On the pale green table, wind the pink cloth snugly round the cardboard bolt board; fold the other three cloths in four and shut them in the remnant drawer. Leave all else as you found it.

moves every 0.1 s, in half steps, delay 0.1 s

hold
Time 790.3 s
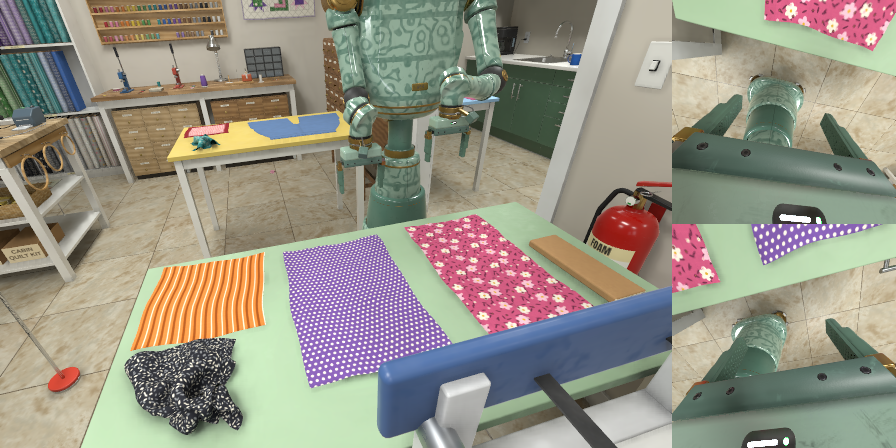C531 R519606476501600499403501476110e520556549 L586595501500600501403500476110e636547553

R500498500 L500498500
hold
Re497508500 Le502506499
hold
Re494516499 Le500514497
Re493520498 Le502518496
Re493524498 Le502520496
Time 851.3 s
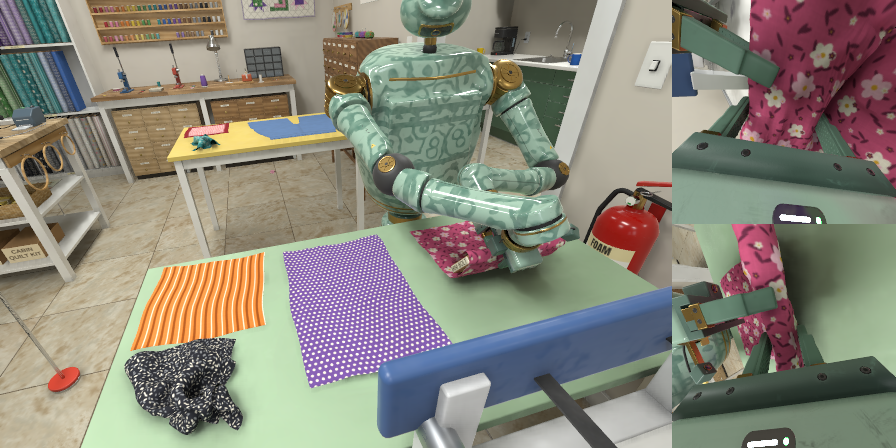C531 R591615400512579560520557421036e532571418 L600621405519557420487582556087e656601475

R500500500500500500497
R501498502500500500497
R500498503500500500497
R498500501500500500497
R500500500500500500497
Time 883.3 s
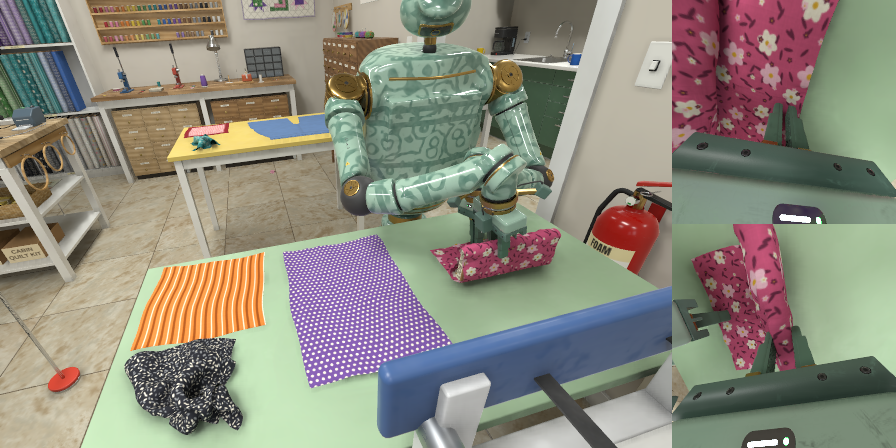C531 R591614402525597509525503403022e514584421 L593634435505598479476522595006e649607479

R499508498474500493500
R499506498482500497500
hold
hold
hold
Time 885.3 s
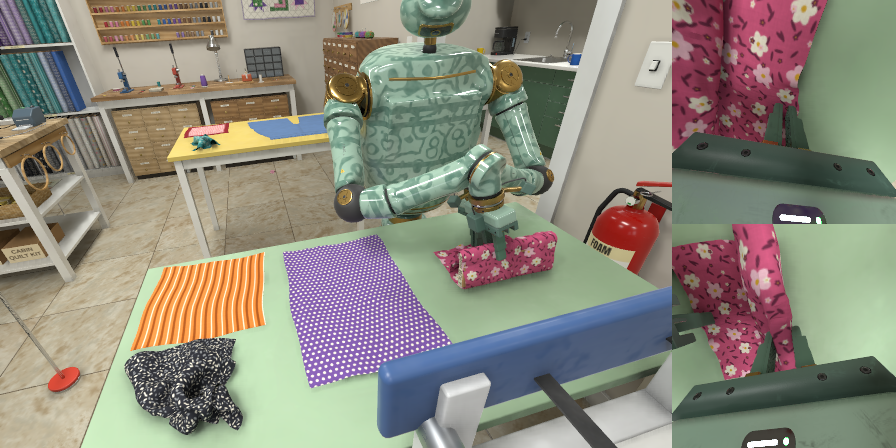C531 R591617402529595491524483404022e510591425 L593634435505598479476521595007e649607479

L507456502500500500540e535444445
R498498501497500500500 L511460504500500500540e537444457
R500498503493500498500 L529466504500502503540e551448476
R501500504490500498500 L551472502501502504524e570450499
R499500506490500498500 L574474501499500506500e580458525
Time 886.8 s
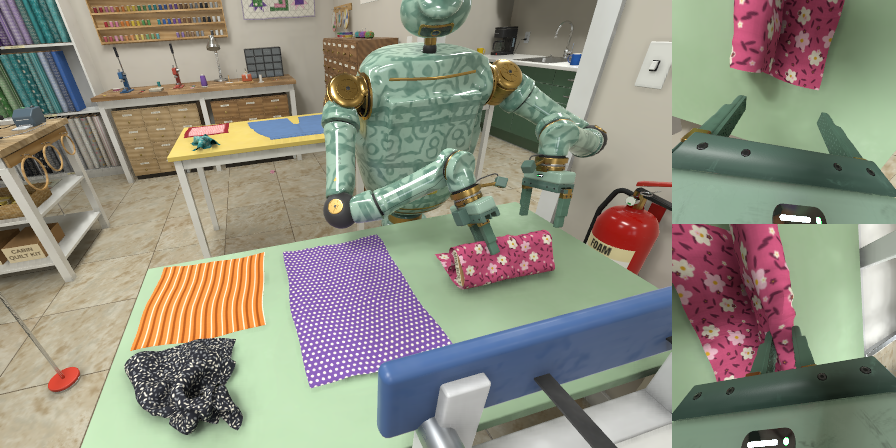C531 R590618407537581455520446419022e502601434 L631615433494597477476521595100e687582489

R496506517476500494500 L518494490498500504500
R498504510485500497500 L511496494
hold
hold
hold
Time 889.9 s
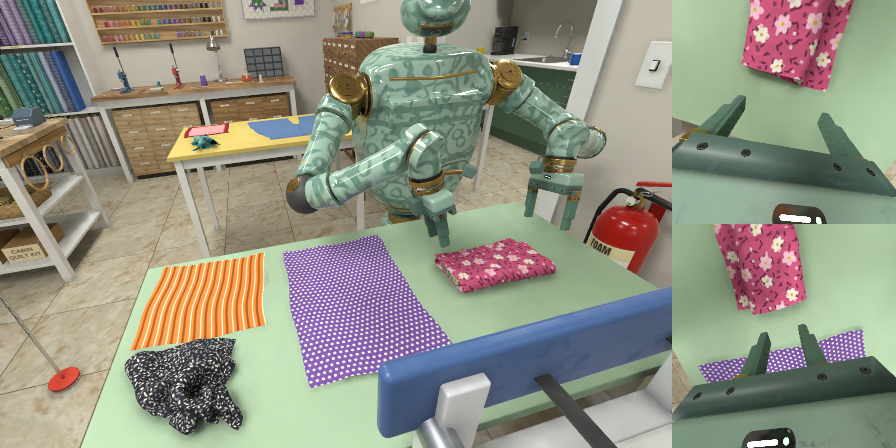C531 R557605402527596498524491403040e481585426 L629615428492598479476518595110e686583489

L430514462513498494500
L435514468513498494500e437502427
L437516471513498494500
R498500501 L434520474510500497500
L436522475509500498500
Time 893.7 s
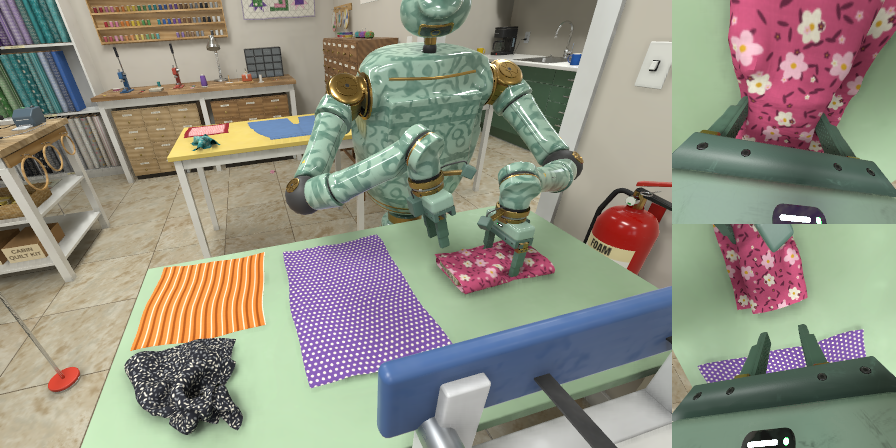C531 R557605402527596498524491403040e481585426 L599633414500600500476500597088e654590461

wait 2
L503498482
L509496461
L511496454
L511498454
L509498464494500499497
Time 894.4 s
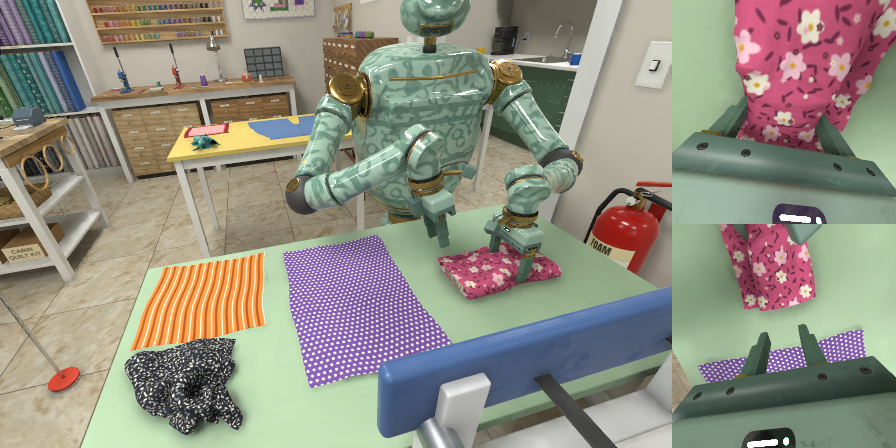C531 R557605402527596498524491403040e481585426 L601633407500600500476500597087e651588458

L505498475490500498500
L504494483483500496500e499512508
L503490487475500495500
L502490493474500493500
L502492499474500493500
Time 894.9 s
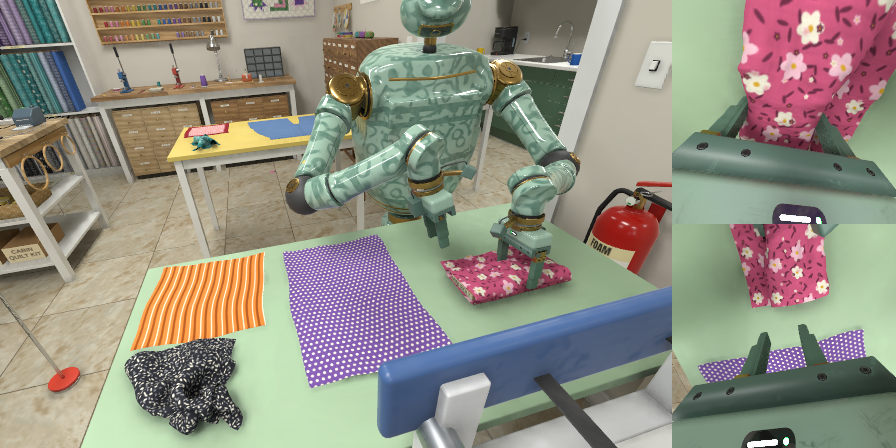C531 R557605402527596498524491403040e481585426 L603632400503599488476513596087e650589459

L500490503475500495500
L499490506475500495500
L498492504474500493500
L499492506474500493500
L498490507475500495500
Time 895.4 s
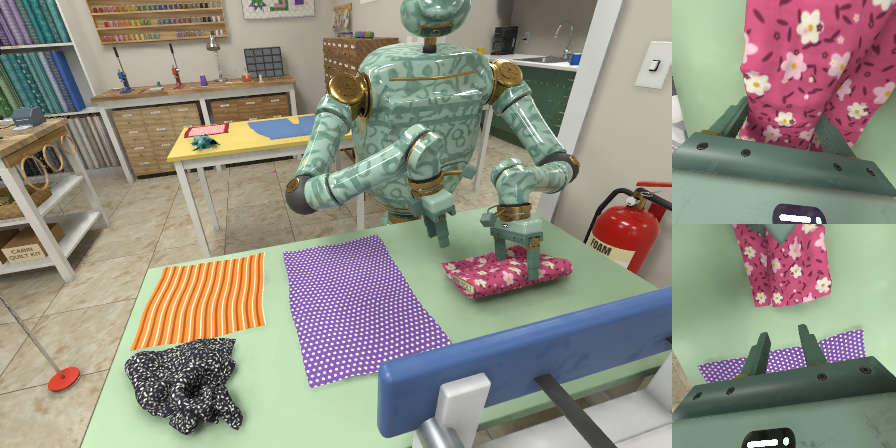C531 R557605402527596498524491403040e481585426 L603630400509593463478538590087e654593464

L498492507475500495500
L498492507474500493500
L496492508474500493500
L498492510474500493500
L499492508475500495500
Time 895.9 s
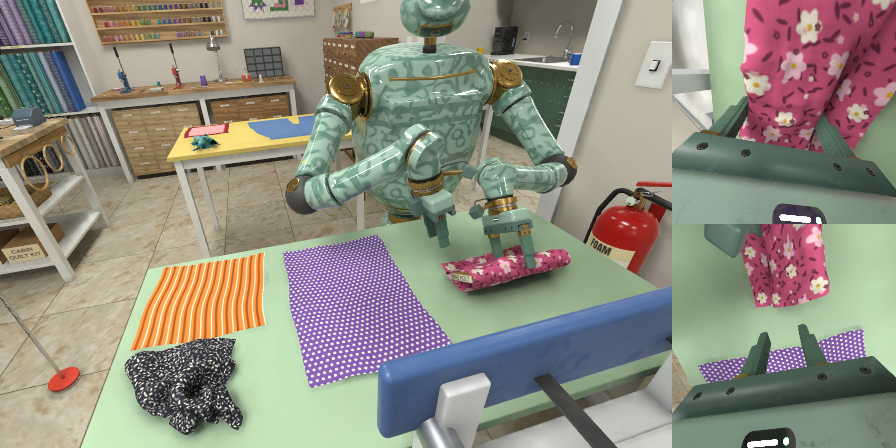C531 R557605402527596498524491403040e481585426 L602627402514580442481560578087e657596469

L498494510475500495500
L498494510475500492500
L498494510475500492500
L498494510476500494500
L498498507485500497500
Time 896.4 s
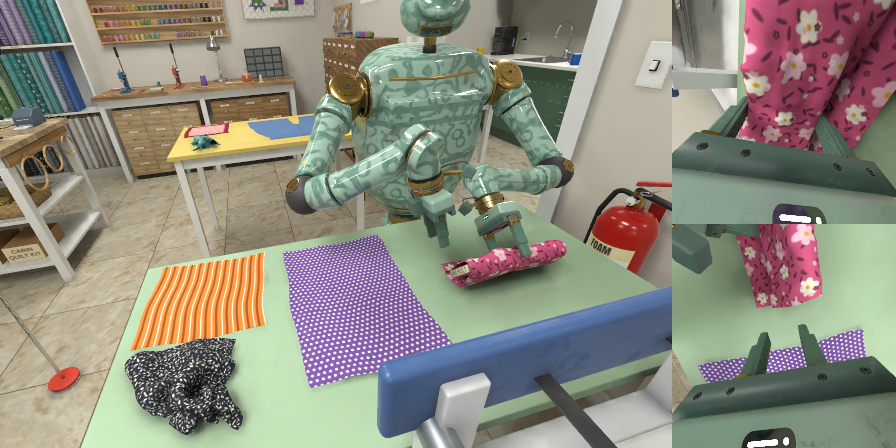C531 R557605402527596498524491403040e481585426 L602624404519563424485578561087e658599473

L500500503
hold
hold
hold
R513494484513500503508e524488482
R524490470528500505500e545472463
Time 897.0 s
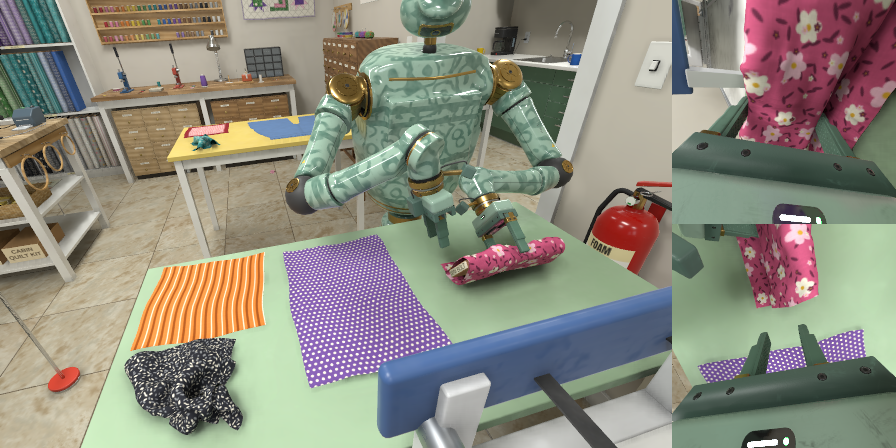C531 R557605402527596499524492403040e481585426 L602624405519557420486582555088e659600474

R533490468532500507500e554462458
R537490472530500509500
R542492478529500507500
R546494480531500506500
R550496485531502506500
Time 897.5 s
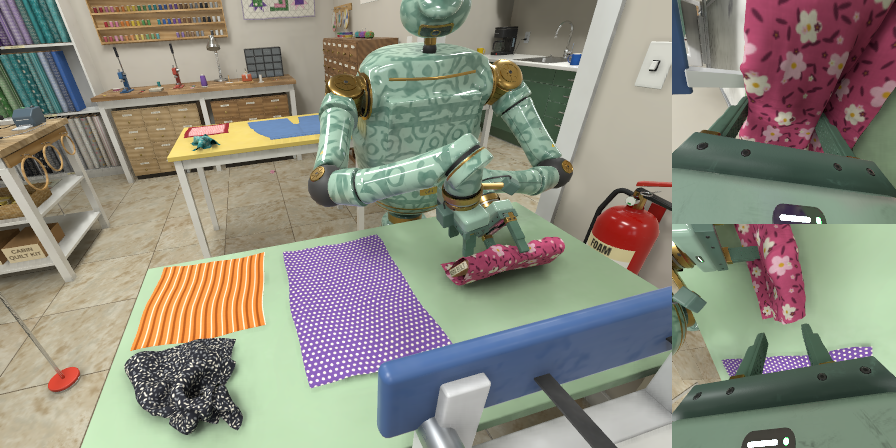C531 R567602394519594528524523406048e496575416 L602624405519557420486582555087e658600474

R555496488529502507500
R566500495529500507500
R574504498529500507500
R565508503525500505500
R547510510519500505500
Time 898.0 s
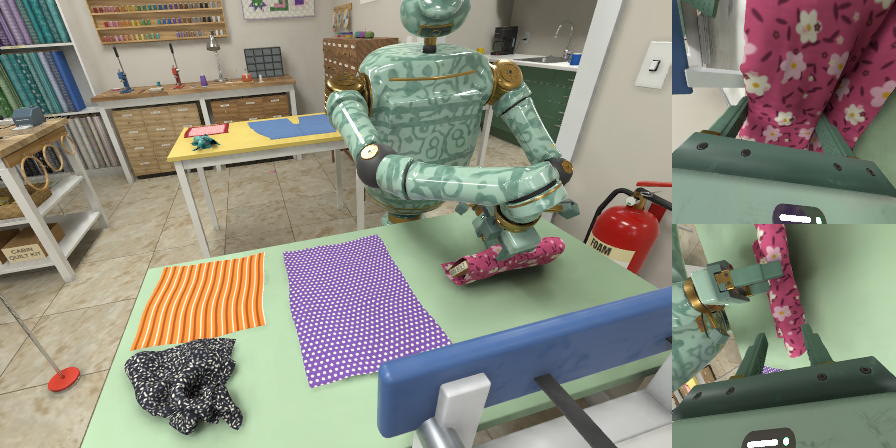C531 R585602392513583555521552417048e523564413 L602624405519557420486582556087e658600474

R528518518
R515526524
R506518516
R501504504500502500500
R500500500
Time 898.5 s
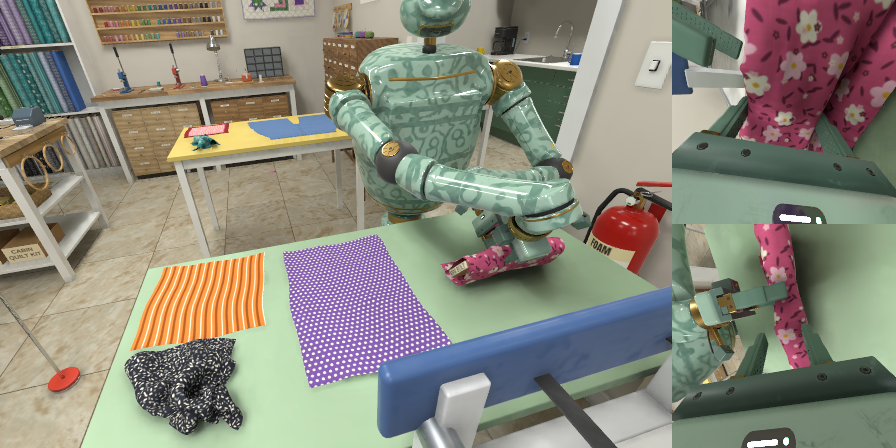C531 R590607396512579560520557420048e534563415 L602624405519557420486582556087e659600474

hold
hold
hold
R499510508
R501522517
R502524519
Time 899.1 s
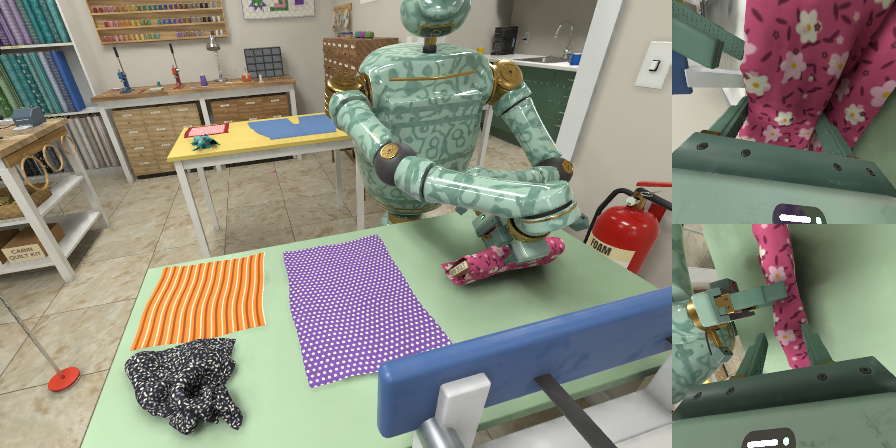C531 R590609397512579560520557420048e533564416 L602624405519557420486582556087e659600474

R502524519
R500522518
R500524518
R502524519
R502522519e496526511
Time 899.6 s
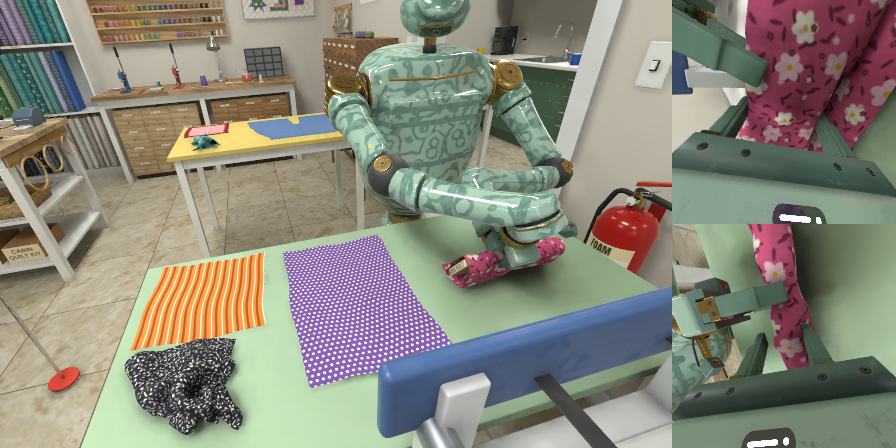C531 R591615402512579560520557420048e529571417 L602624405519557420486582556087e659600474

R502512512
hold
R498500501
hold
hold
hold
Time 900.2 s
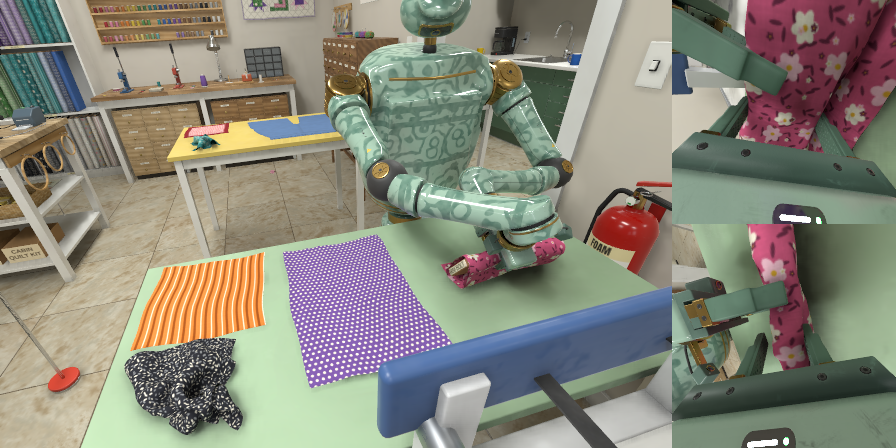C531 R591618404512579560520557420048e529574418 L602624405519557420486582556087e659600474

R500502500500500500496
R500502497
R502502496
R502502496500500500496
R502502496
R499502496500500500496
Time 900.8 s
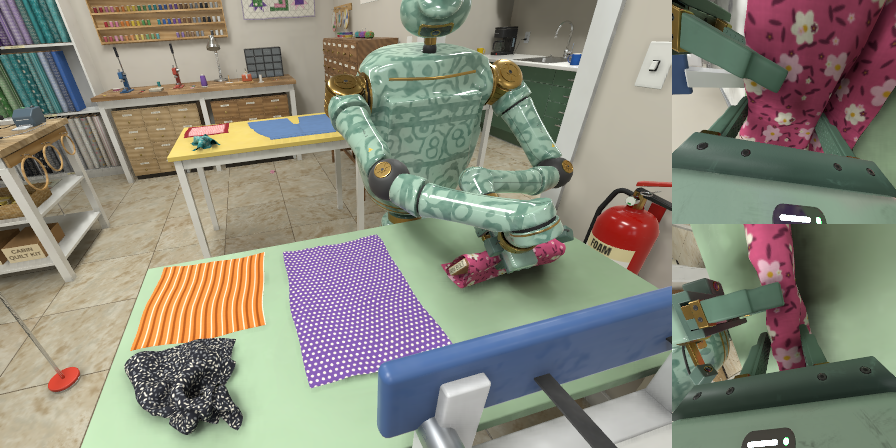C531 R591618403512579560520557420040e530574418 L602624405519557420486582556087e659600474

R500502497
R502502496500500500496
R502502496
R500502497500500500496
hold
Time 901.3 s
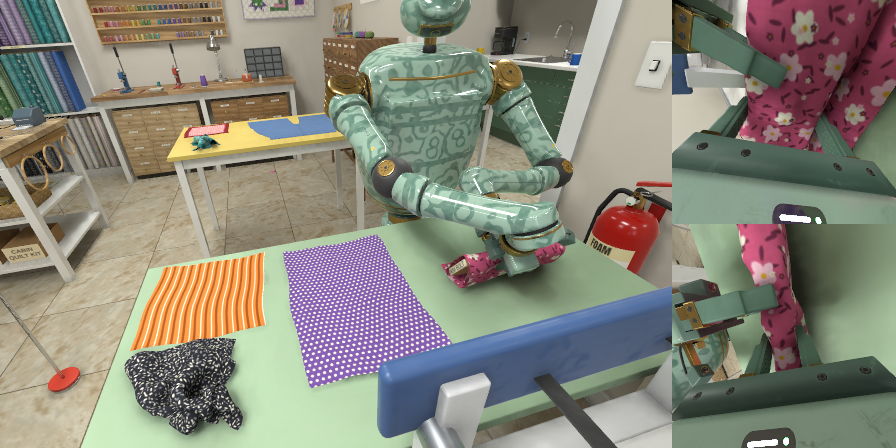C531 R591619402512579560520558421032e532573419 L602624405519557420486582556087e659600474

R500500500498500501496
hold
R500500500500500500496
hold
R500500500499500498496 L500502500500500500497
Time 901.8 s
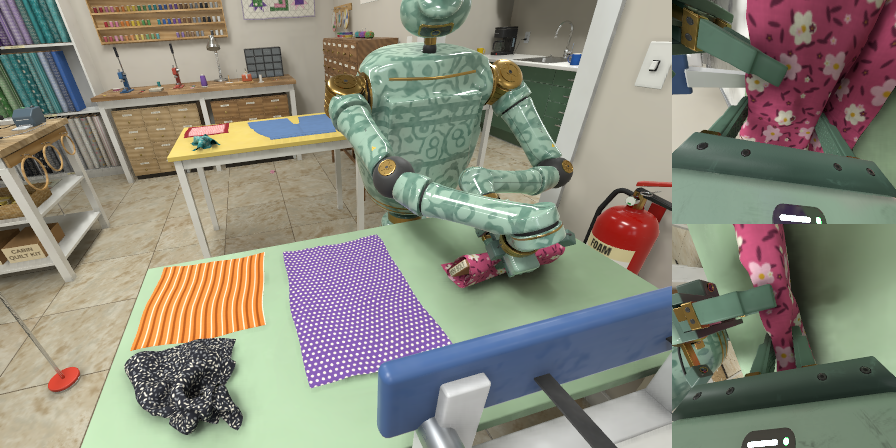C531 R591620402512579560519557421023e532573419 L602624405519557420486582556087e659600474

hold
R500500500500500500496
hold
hold
L502498496500500500522
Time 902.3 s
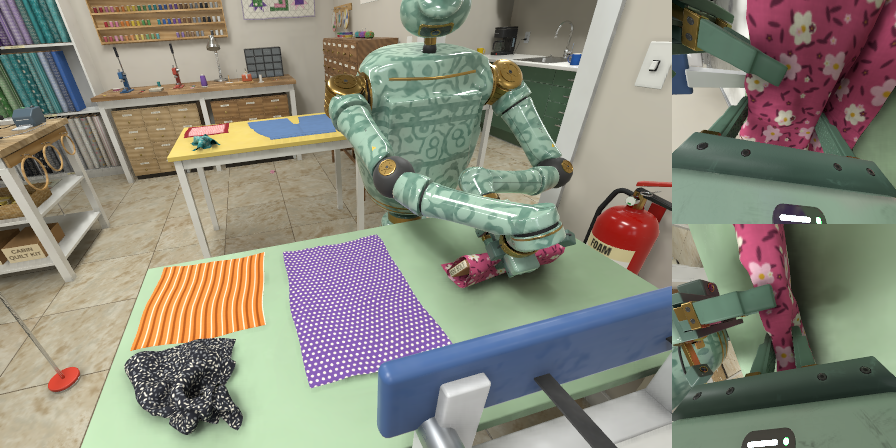C531 R591620402512579560520558421023e532573419 L602624405519557420486582555087e658600474

L502494493
L504492492
L502504496
L502504496
hold
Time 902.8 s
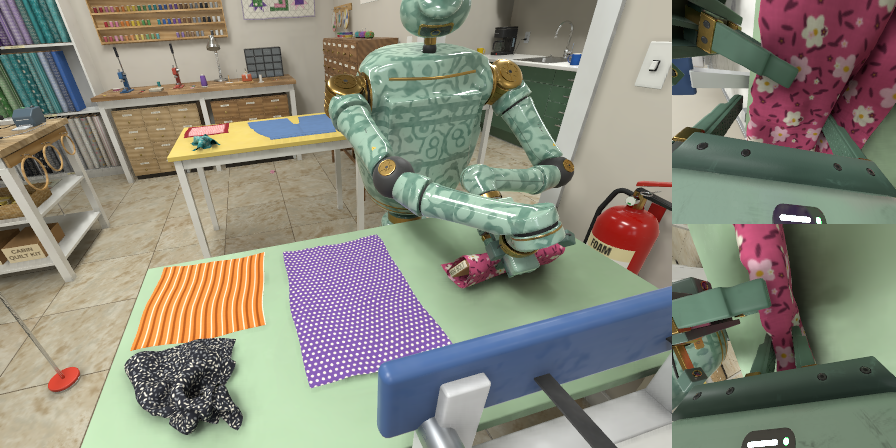C531 R591620401512579560520557420023e532573419 L602622404519557420486582555109e659599474

hold
R502498493497500500500
R503498485
R504496483496500498500
R504496483494500499500
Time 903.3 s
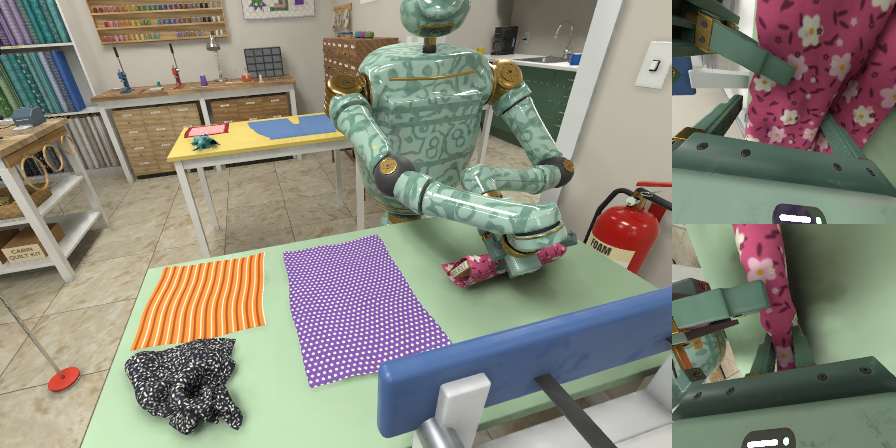C531 R592619400512580559520556420023e534572419 L602622404519557420486582556109e659599474

R506496482494500499500
R506498482496500498500
R504498489
hold
hold
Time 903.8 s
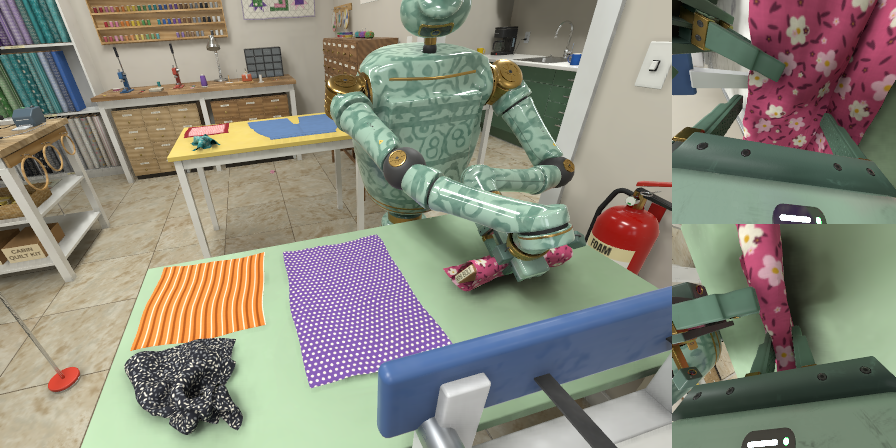C531 R593619396513581557521554418023e538568419 L602621403519557420486582555108e659599473

hold
hold
R501496492489502499500
R503496487481502495500
R501502489479500494500
R499506493483502496500
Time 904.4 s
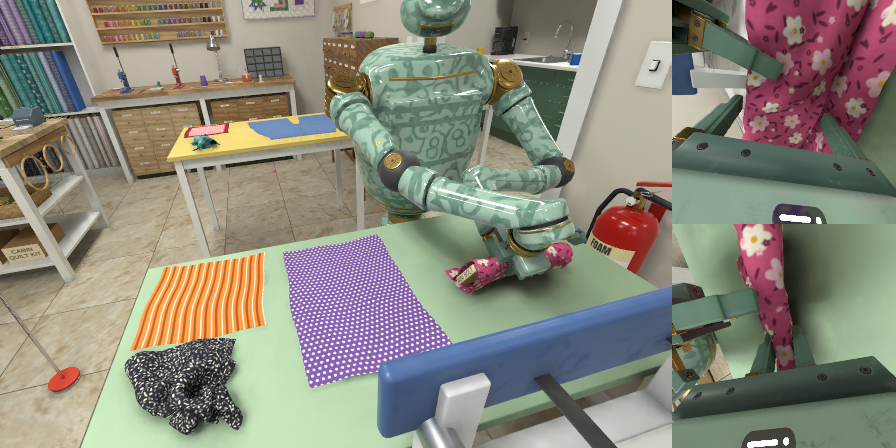C531 R593619395514585551522548415023e535570418 L602621403519557420486582555108e659599473

R499504496489502499500
R499500496494502499500
hold
hold
hold
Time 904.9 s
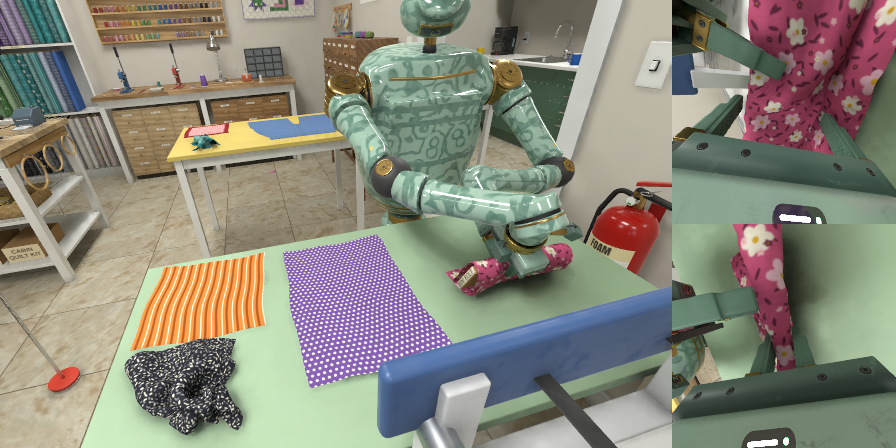C531 R593620394515588546523542412023e531573418 L602621403519556420486583555108e659599473

L496496517
L493488529
L495482528503500500500e497506505
L502482522507500502500
L526482522515502506500
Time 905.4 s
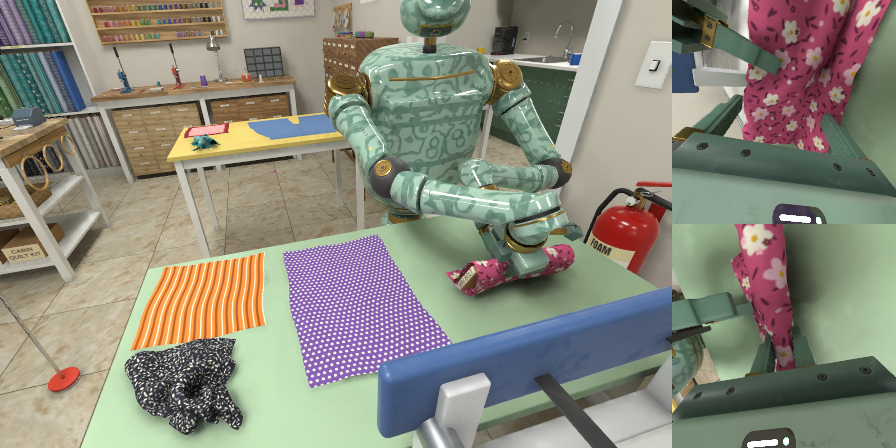C531 R593619394516588544522540411023e530573418 L601619408519558421486581556109e658600475

L550484529522504508500
L570486531526504510500
L577488530526502510500
L571490527526502510500e570454528
L559494521527504511500e562452521
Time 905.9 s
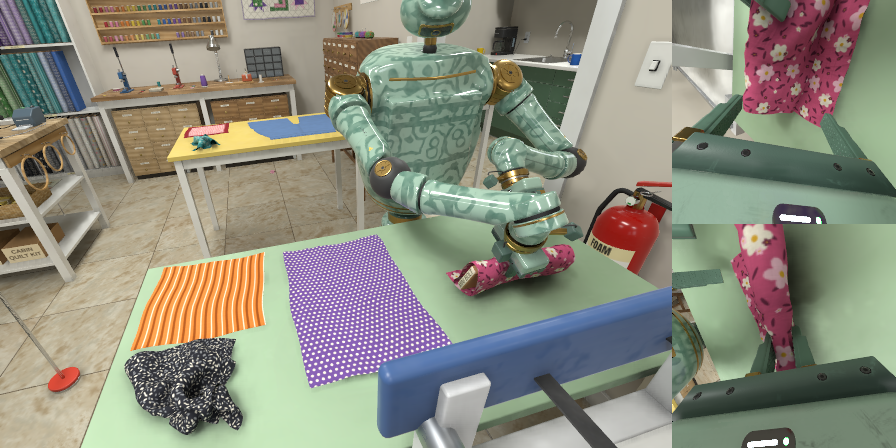C531 R593620394516588544522541411023e530573418 L617615416511575435482566573109e672595482

L552496519529504513500
L547498519530502511500
L542498517530502511500
L538498518529502513500
L537498516529502513500
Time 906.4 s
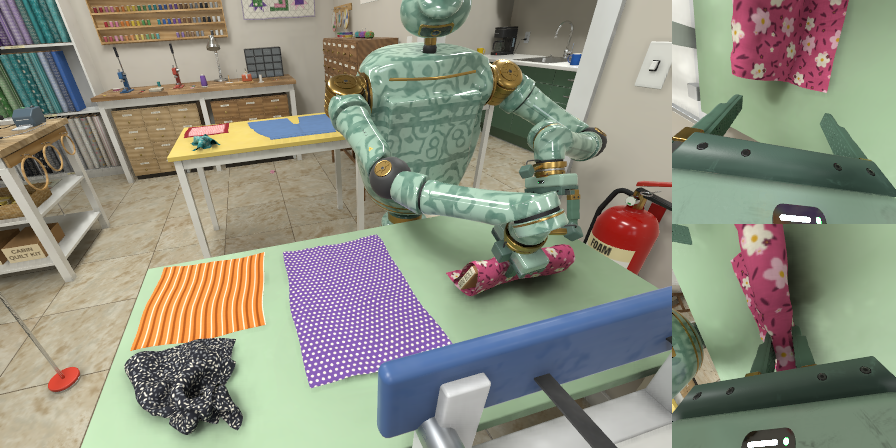C531 R593620394516588544522541411023e530573418 L631614421499591458478541589109e685583487

L530498514529502513500
L518498509518502509500
L505500503
hold
hold
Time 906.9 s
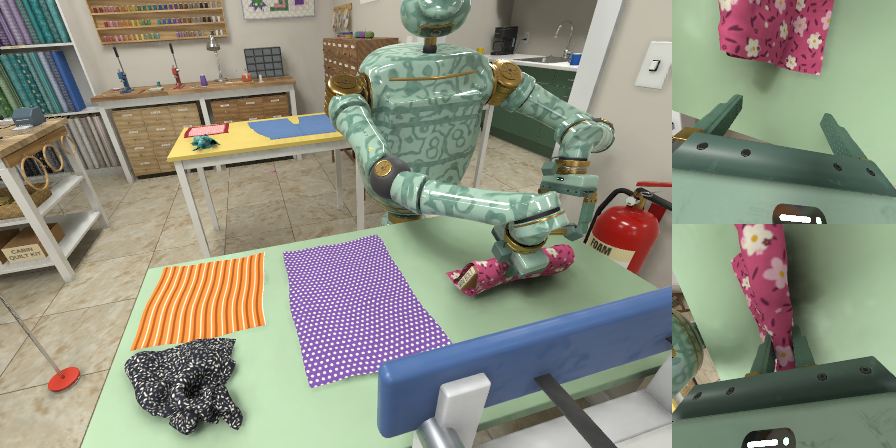C531 R593620394516588544522541411023e530573418 L636614424492596473477524594109e690577489

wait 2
R498498504487500497500
R498496510478500495500
R496496514475500495500 L498498501
R496498514474500493500
R496500514475500492500
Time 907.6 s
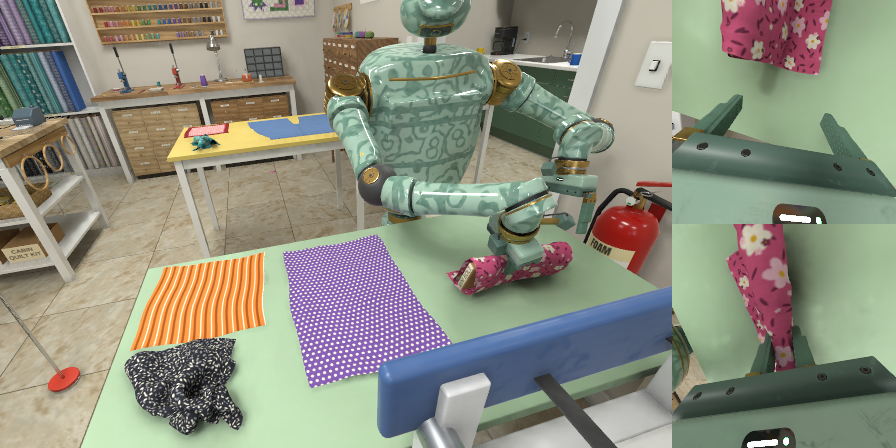C531 R593619395518593531523527406023e523578418 L636614424492596473477524594109e690577489

R496498514476498494500
R497498513475498495500
R497498513475500495500
R496498514475500495500
R497498513474500493500e477526516
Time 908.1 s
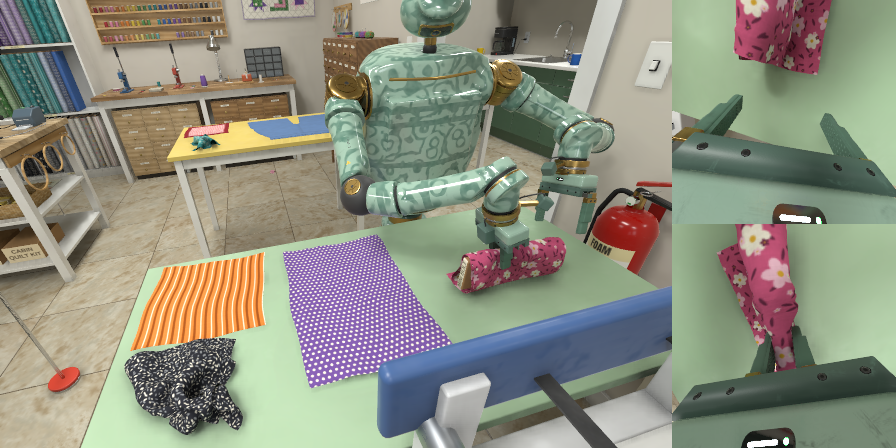C531 R592619399524597508524502403023e513584420 L636614424492596473477524594109e690577489

R497500513474500493500e480528519
R497500513475500495500
R496498514475500495500
R496498514475500495500
R497500513475500495500
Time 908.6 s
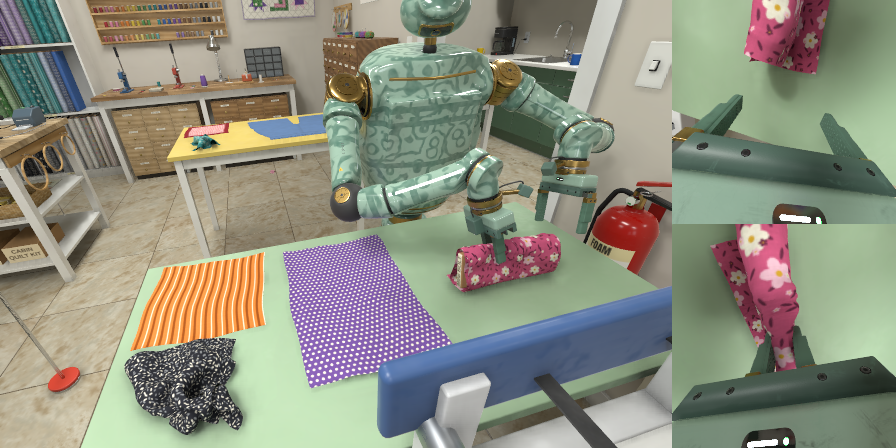C531 R591619402530594484523476406023e507591425 L636614424492596473477524594109e690577489

R497502513474500493500
R497502513474500493500
R496502514474498493500
R497504513475500495500
R497504513475500495500
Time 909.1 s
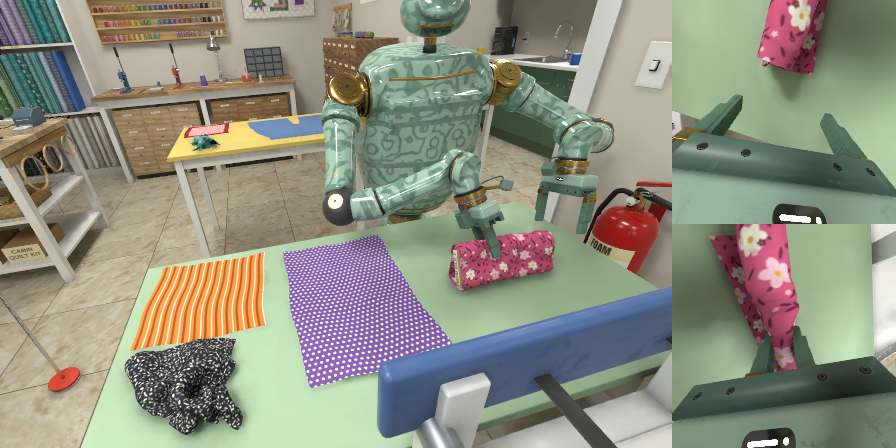C531 R590619406536585461521452415023e502596430 L636614424492596473477524594109e690577489

R497504513474500493500
R496504511476500494500
R498502507486500496500
hold
hold
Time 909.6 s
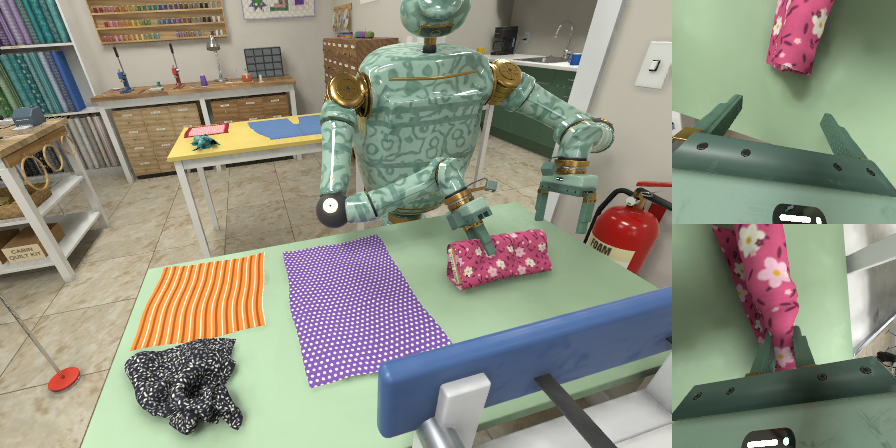C531 R590621408540573445518434427023e498600435 L636614424492596473477524594109e690577489

hold
R500500500500500500520
hold
hold
R498498501
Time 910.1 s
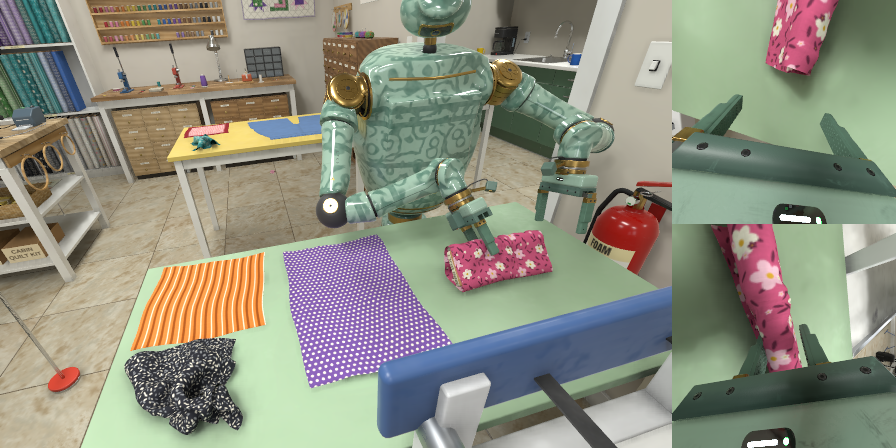C531 R590621408540573445518434427043e498600435 L636614424492596473477524594109e690577489

R497494505
R483468527
R466440544
R455436527513500503500
R448448496526500507500
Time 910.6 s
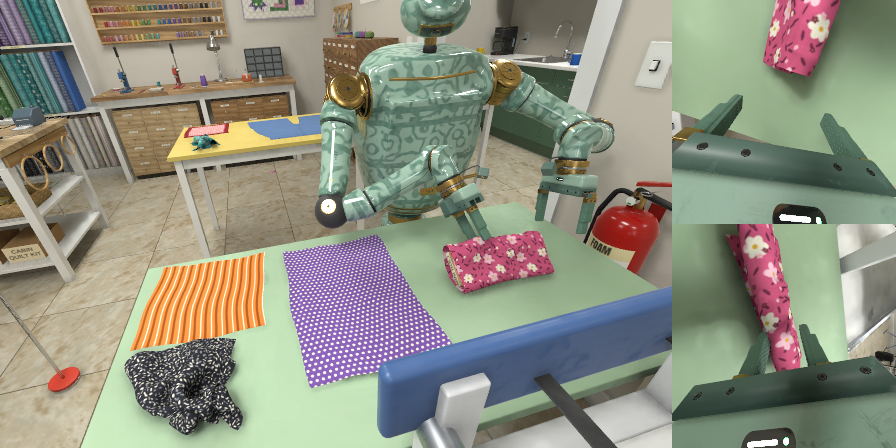C531 R585612414540574446518436426043e497601436 L636614424492596473477524594109e690577489

R442462478530500509500
R436470473530500509500
R437482474532500507500
R444494479533500509500
R449498482533500509500e464466485
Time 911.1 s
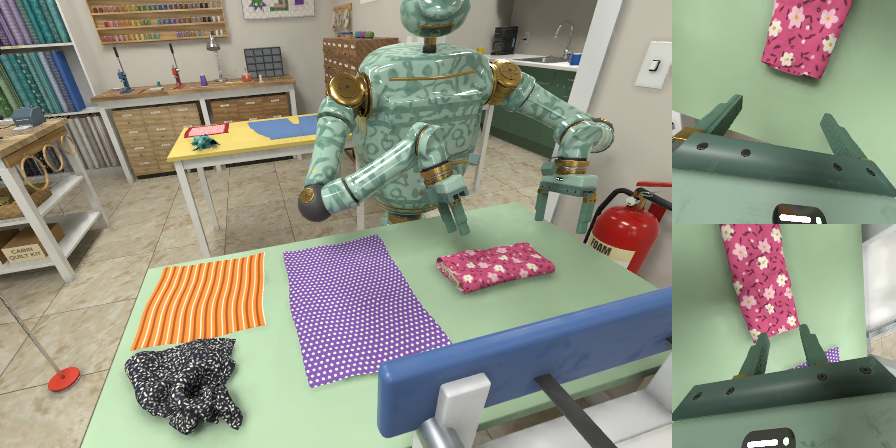C531 R569605409534589470523461411043e487592430 L636614424492596473477525594109e690577489

R450500484532502507500
R454500486532502507500
R459500488529500507500
R475498492519500505500
hold
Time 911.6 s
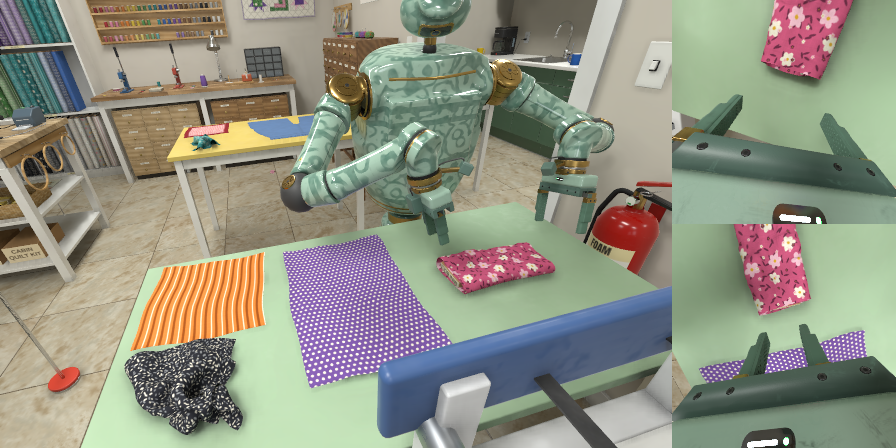C531 R556605404528596497524490403043e479583426 L636614424492596473477524594109e690577489

hold
hold
R533518496500500510482 L462504479510498497497
R568536491501500520500 L428508461521498493500
R572542487500500526500e600498467 L426512455525498492497
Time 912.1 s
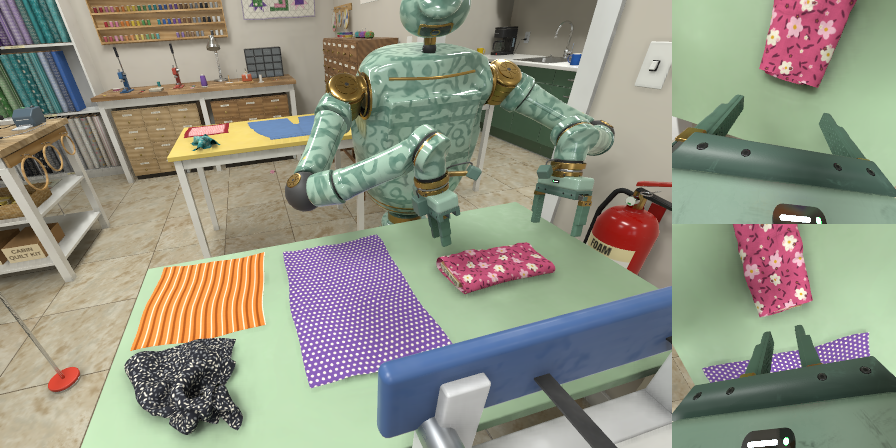C531 R561607404522598499524493403024e482582424 L630615421493597478476520595106e687578484

R562540493500502526500e595496476 L437514464525498492500
R550536500501502523500 L449516480522500492497
R539536504501500520500 L461520488518500493500
R532538504500500513500 L474530493510498497497
R526538507 L482536497
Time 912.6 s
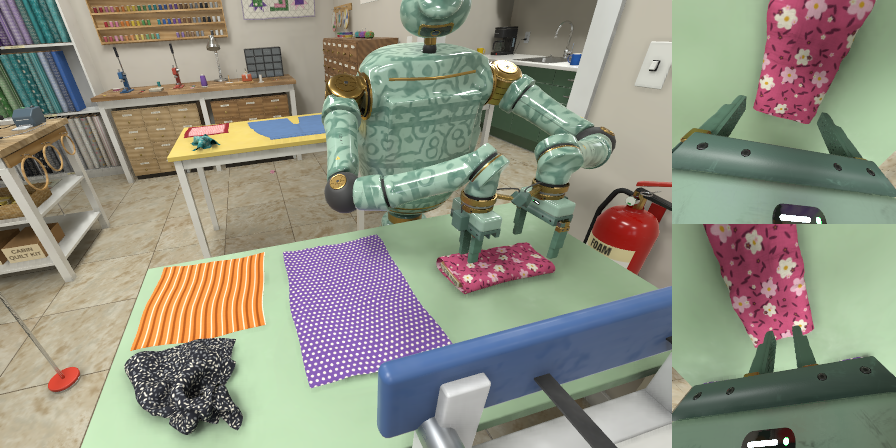C531 R576618403501600500524500403025e505581418 L616620413500600499476501597097e670576462

R516532507 L489532499498500501497
R507526505 L496526501
R501520502 L498518501500500500497e494520508
R500514500 L498514501
R500508500 L500506500500500500497
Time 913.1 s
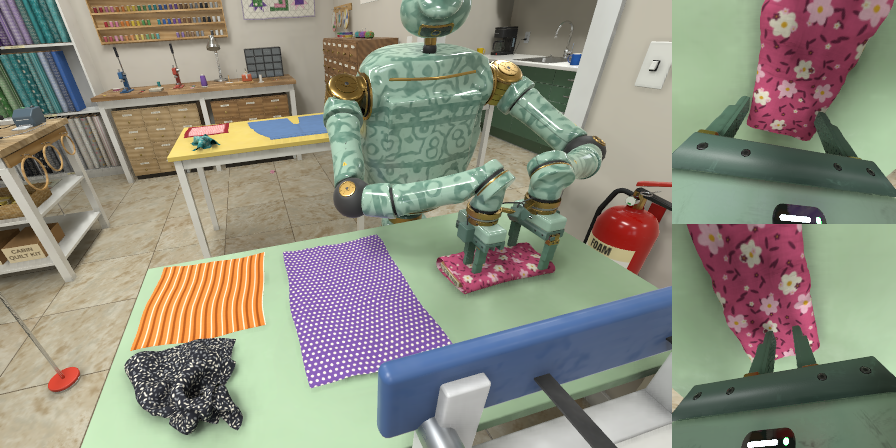C531 R579626403500600500524500403025e510585421 L614628413500600500476500597091e666581462

hold
L500500500500500500497
hold
L498498501500500500497
hold
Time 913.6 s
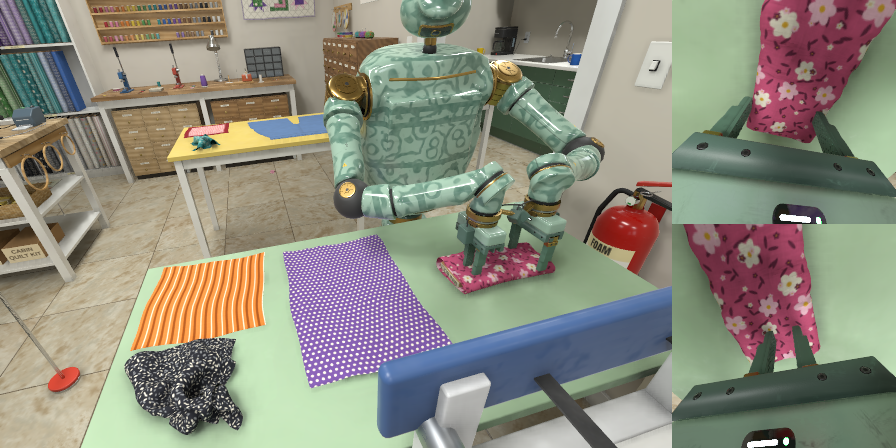C531 R579627403500600500524500403025e510586421 L614629413500600500476500597082e666582462

L501498502498500501497
R498498507 L499500506
R497498513e497506505 L497500513500500500497
R496498514 L496498514
R497500513 L496498514500500500497
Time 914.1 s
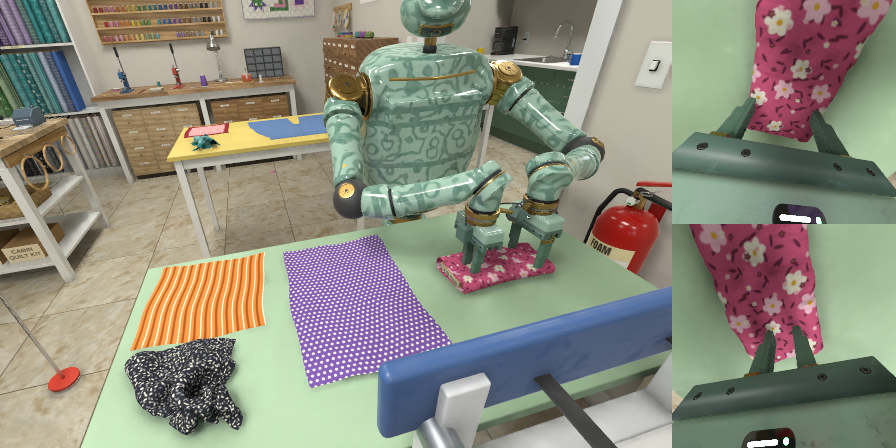C531 R578627405500600500524500403025e509587422 L614629414500600500476500597076e667582463

R496500511 L497500513
R498498510 L499498508500500500497
R495486507 L502488509
R491474505 L505474509500500500497
R487466500499500496500 L511468507496500501500
